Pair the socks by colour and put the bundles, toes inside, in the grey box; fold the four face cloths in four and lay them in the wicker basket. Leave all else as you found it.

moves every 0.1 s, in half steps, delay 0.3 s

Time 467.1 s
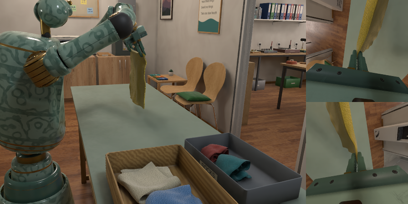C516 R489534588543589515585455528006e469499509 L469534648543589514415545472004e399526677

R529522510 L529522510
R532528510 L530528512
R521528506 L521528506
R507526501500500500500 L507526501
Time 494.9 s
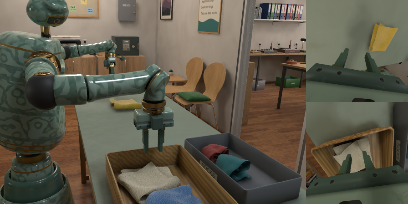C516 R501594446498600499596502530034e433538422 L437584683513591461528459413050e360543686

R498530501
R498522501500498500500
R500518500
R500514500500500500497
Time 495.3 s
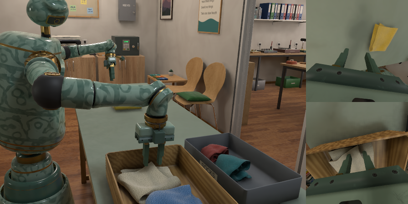C516 R501604447493600498594507534034e436538423 L437584683513591461528459413050e360543686

R500510500500500500496
hold
R497502500500500500503
hold
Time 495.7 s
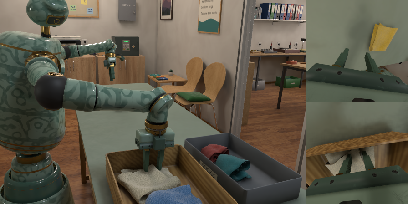C516 R500608447493600498594507535030e437539424 L437584683513591461528459413050e360543686

R500500500
hold
hold
R497500500500500500492
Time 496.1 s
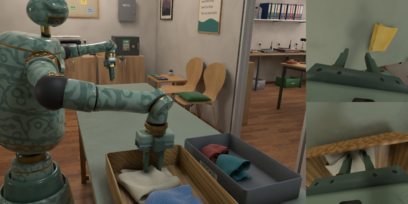C516 R500608447493600498593507535033e437539424 L437584683513591461528459413050e360543686

R496500498500500500490
R496500498500500500492
R496500498500500500490
R496500498500500500496
R496498498500500500496
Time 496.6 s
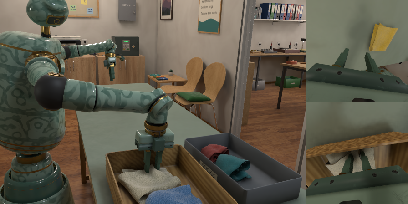C516 R500608447493600498593507535020e437539423 L437584683513591461528459413050e360543686

R495498496
R496500498500500500494
R494500499
R494500499
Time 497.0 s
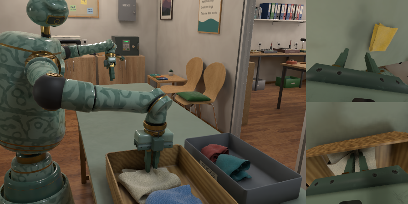C516 R499608447493600497593507535013e436539423 L437584683513591461528459413050e360543686

R496500498
R496500498
hold
hold
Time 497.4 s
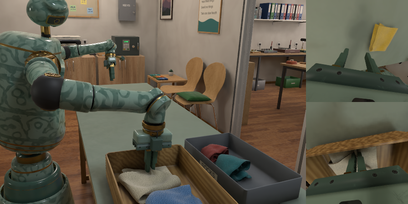C516 R498608446493600497593507535006e435539423 L437584683513591461528459413050e360543686

hold
R500496500500500497500
R503488500502500493500
R504486499
R504484499504500495500
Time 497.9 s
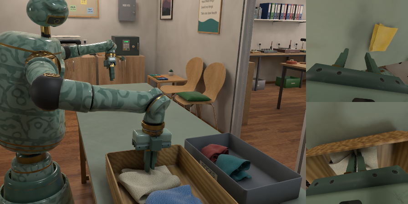C516 R498608446494600497593507535006e434539422 L437584683513591461528459413050e360543686

R504484499502500493500
R504486499501500494500
R503492500
hold
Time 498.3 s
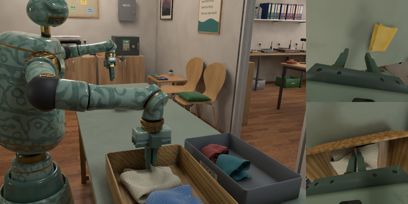C516 R499604446499600500594501535005e432539421 L437584683513591461528459413050e360543686

hold
R510500500502506499500
R518502501502510499500
R520504503500510497500
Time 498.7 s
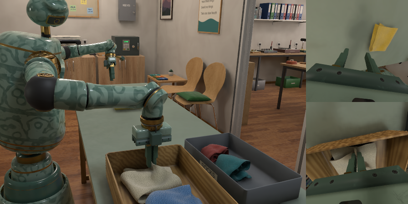C516 R500603446500600500594500535005e432539421 L437584683513591461528459413050e360543686

R518508501500508497500
R513514501503508490500
R510518500504506485504
R507510500503504488500
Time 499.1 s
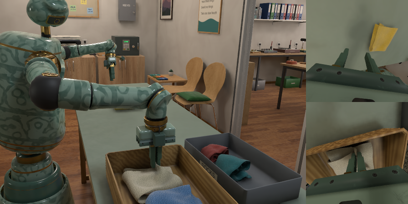C516 R504605447501600500596499528006e435539423 L437584683513591461528459413050e360543686

R508504501502502493510
R510500503
R507498502500500497509
R507498502
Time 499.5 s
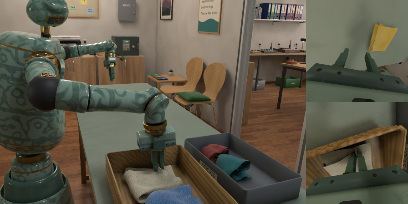C516 R506607447509600503596490525018e433539422 L437584683513591461528459413050e360543686

R506496501500500500506
R504488502500500503500
R503478500499500506504
R503466500498500507500
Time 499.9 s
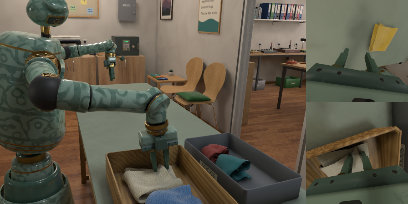C516 R508607447510599503596490525033e434539422 L437584683513591461528459413050e360543686

R500454500498500507500
R494450499498502507500
R489450495499504508503
R482450493499504508500
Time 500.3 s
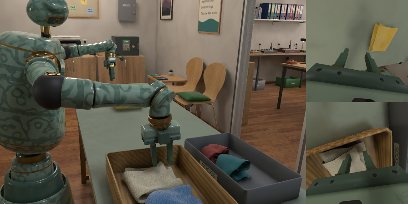C516 R508600448506600501597494525037e436538423 L437584683513591461528459413050e360543686

R481454491499504506500
R486472495
R494490499498502501500
hold
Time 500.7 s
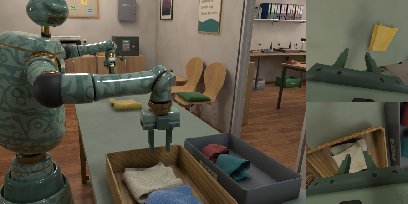C516 R505589446501600500598499522040e436537423 L437584683513591461528459413050e360543686

R500500500
R498496504501502502500
R492482533501512502500
R488468565500524500500
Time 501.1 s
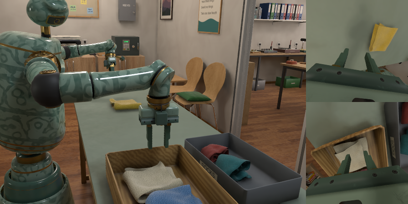C516 R505588446500600500598500521040e435537423 L437584683513591461528459413050e360543686

R484464581500528500500
R484466583501530502500
R484470583501530502500
R482474585500530503500e535480521 Le500502500
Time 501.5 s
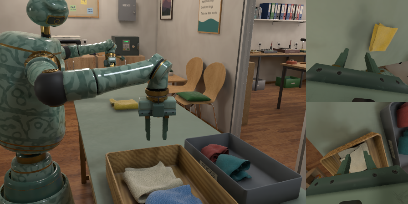C516 R503582458501600500600499506040e438536424 L437584683513591461528459413050e360543686

R482484587502530503500e536478523
R480490589502528503500
R479498590502528503500
R479500594505526504500
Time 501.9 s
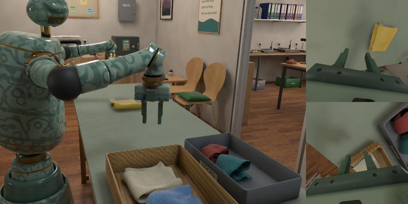C516 R499577477500600500599500483040e446532429 L437584683513591461529459413050e360544686

R476502599505526504500
R477502601505526504500
R477504604505526504500
R475504605505526504500e549474563
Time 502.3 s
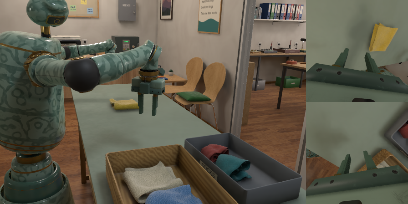C516 R495577498499600502593502463040e455529437 L437584683513591461528459413050e360544686

R475506605505526504500
R475504605505526504500
R475506605505526504500
R476508606505526504500
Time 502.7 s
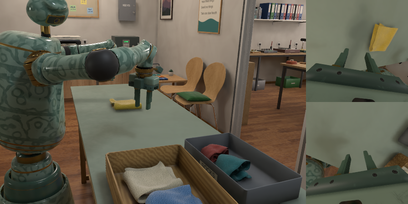C516 R490578521498600504584504445040e466523450 L437584683513591461528459413050e360543686

R473508606505526504500
R474508603505526504500
R477508601505526504500
R476508599505528504500
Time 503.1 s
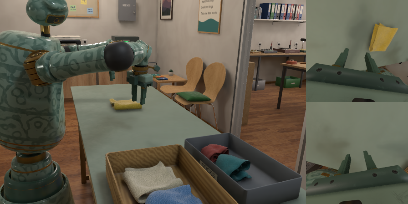C516 R484580544497600507571508430040e475520469 L437584683513591461528459413050e360543686

R476510596506528501500
R477510594506526501500
R478508588505526504500
R478510585505524504500
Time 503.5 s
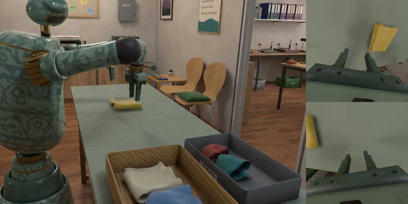C516 R479582566497599510555510417040e478518488 L437584683513591461528459413050e360543686

R480512581506518501500
R481512576506512501500
R481516573506508501500
R483518572506506501500
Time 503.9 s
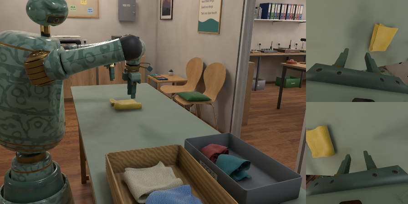C516 R474584585497599514539513409040e478518506 L437584683513591461528459413050e360543686

R483520569504506502500
R482522567505506504500
R483524565506506501500
R485526561506506501500
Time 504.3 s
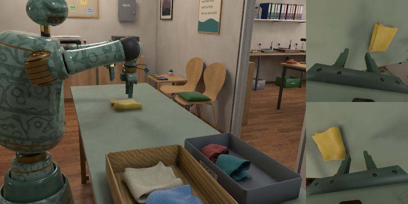C516 R470589601497599516534516407040e475521520 L437584683513591461528459413050e360543686

R486526559506506501500
R487526554506506501500
R492516533
R498504511
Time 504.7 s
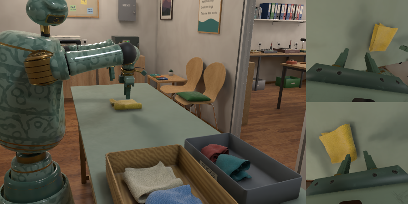C516 R466594614496598519529519406040e470527532 L437584683513591461528459413050e360543686

hold
hold
hold
hold
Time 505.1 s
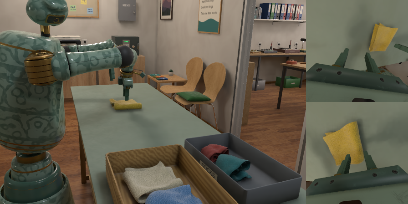C516 R465596619496598520528521406040e468529536 L437584683513591461528459413050e360543686

hold
R502498499
hold
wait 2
R498522501502500503500
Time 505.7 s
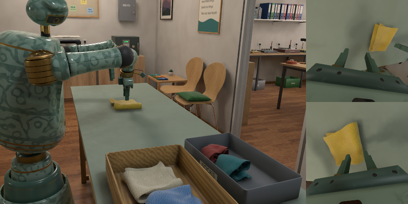C516 R465596619496598521528521406040e469529536 L437584683513591461528459413050e360543686

R495542504504500505500
R496544501504500505500
R497536500
R499530498
R498526501502500499500
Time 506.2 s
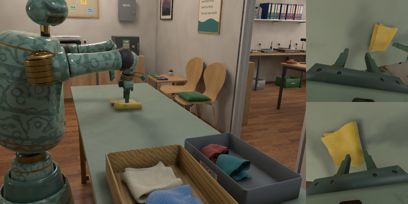C516 R465602619494597522527523407040e469535536 L437584683513591461528459413050e360543686

R499522498e501508502
R499520498e501504502
R500512500
R500508500
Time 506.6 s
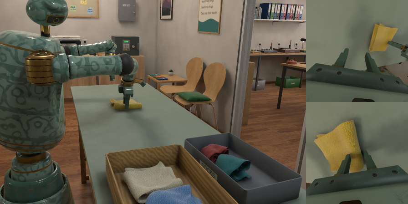C516 R465609619493597523527524407040e469538536 L437584683513591461528459413050e360543686

hold
hold
hold
R498500501503500500494
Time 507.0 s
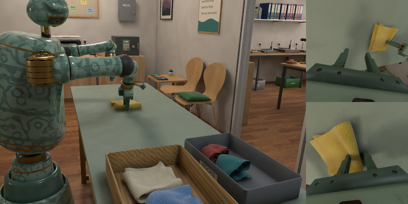C516 R465612619493597523528524407040e469539536 L437584683513591461528459413050e360544686

R498500504507500502488
R498500504508500504500
R498500504508500501493
R498498507508500501500
R498500507510500503494
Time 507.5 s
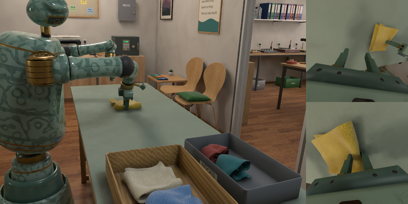C516 R465612620492596527527528408028e470540534 L437584683513591461528459413050e360544686

R499500506510500503500
R498500504506502501493
R498500504503502500500
R496500505501500502494
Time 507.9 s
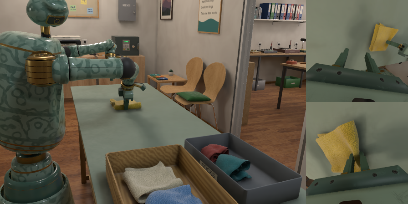C516 R464611621490594533527534410017e471542532 L437584683513591461528459413050e360544686

R499500506
R498500504502500499495
R498500504502500499495
R498500504501500502495
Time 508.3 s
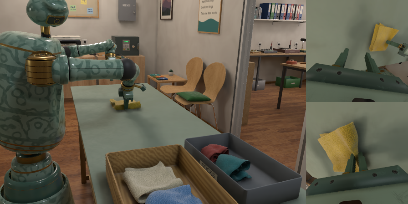C516 R464611622489593535526537411011e471542532 L437584683513591461528459413050e360544686

hold
hold
hold
R498486504504500499500
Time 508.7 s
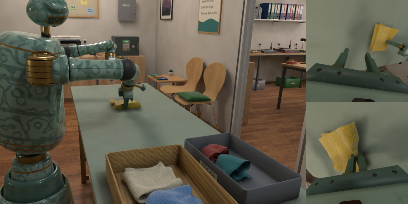C516 R464611623489593536526538411009e471542532 L437584683513591461528459413050e360544686

R498470507508500501500
R498462507510500503500
R498458507510500503500
R496456505510500503500
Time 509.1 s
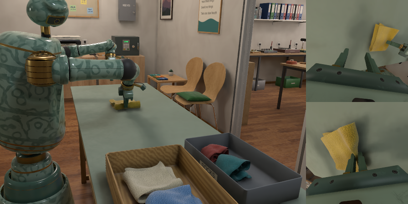C516 R464608623489592539526540412009e472541531 L437584683513591461528459413050e360544686

R498454504510500503500
R500450503512500503500
R497448502512500503500
R497446502512500503500
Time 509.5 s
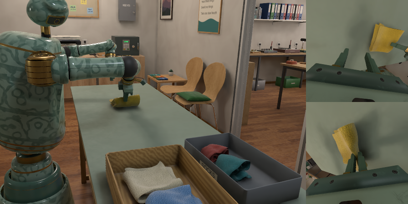C516 R463599625487588545525547415009e473538528 L437584683513591461528459413050e360544686

R498444504512500503500
R498444501512500503500
R500446497512500503500
R503446490511502502500e508476477
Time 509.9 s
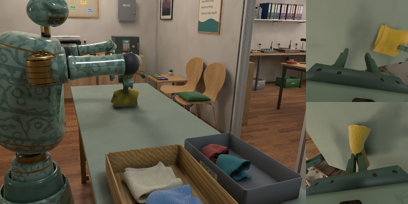C516 R463587626485584553524555420008e475534524 L437584683513591461528459413050e360544686

R504448482509504499500e508468470
R506448471509504499500e509470459
R510450463509502499500
R514450455509502499500
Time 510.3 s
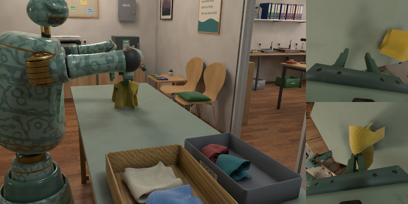C516 R464576624486579559522561424008e477528518 L437584683513591461528459413050e360544686

R515454452507504500500
R509472469504502499500
hold
hold
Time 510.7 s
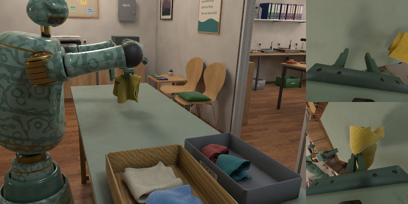C516 R467565614488576564521565427008e479523506 L437584683513591461528459413050e360544686

hold
hold
hold
hold
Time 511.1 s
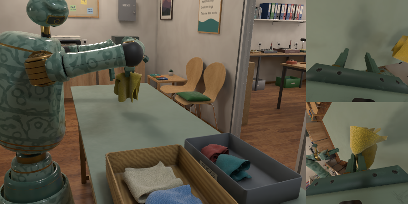C516 R467564613489576564521565427008e479523505 L437584683513591461528459413050e360544686

hold
hold
hold
hold
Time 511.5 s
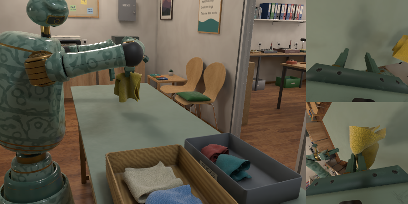C516 R467564613489576564521565427008e479523505 L437584683513591461528459413050e360544686

hold
hold
hold
hold
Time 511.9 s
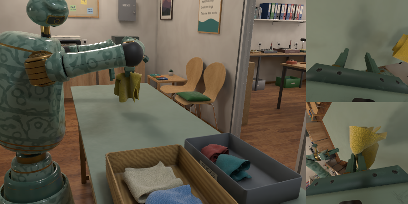C516 R467564613489576564521565427008e479523505 L437584683513591461528459413050e360544686

hold
hold
hold
hold
